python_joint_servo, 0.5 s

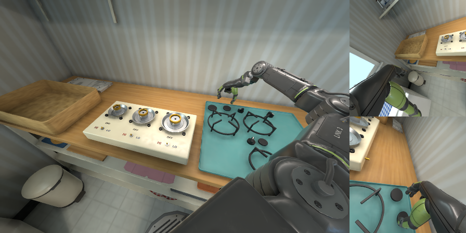R joints 96 90 -93 73 110 -62 -34, 426 -607 964, -1 1 -100, 98 21 -1, 65, tips 15 7 124, 24 86 125, 6 86 125, -10 40 66, -21 39 60. L joints 27 122 18 102 122 -89 20, 302 387 1290, 0 0 -100, -100 0 0, 96, tips 15 12 123, 21 -106 124, 4 -106 125, -13 -107 122, -28 -104 102. Torso joints 388. Base. Head -32 43. Camera 90 -44 1362, 62 -38 -68, -52 -85 0
right.servo_j([1.668, 1.578, -1.618, 1.265, 1.913, -1.082, -0.602])
right.gripper.move(0.065)
right.move_thumb(0.015, 0.007, 0.124)
right.move_index(0.024, 0.086, 0.125)
right.move_middle(0.006, 0.086, 0.125)
right.move_ring(-0.010, 0.040, 0.066)
right.move_little(-0.021, 0.039, 0.060)
left.servo_j([0.473, 2.129, 0.318, 1.775, 2.131, -1.560, 0.342])
left.gripper.move(0.096)
left.move_thumb(0.015, 0.012, 0.123)
left.move_index(0.021, -0.106, 0.124)
left.move_middle(0.004, -0.106, 0.125)
left.move_ring(-0.013, -0.107, 0.122)
left.move_little(-0.028, -0.104, 0.102)
torso.move(0.388)
base.move(0.000, 0.000, 0.000)
head.move(-0.550, 0.750)

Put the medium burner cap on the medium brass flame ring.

right.servo_j([1.561, 1.513, -1.667, 1.020, 2.077, -1.005, -0.813])
right.move_thumb(0.015, 0.006, 0.124)
right.move_middle(0.006, 0.087, 0.125)
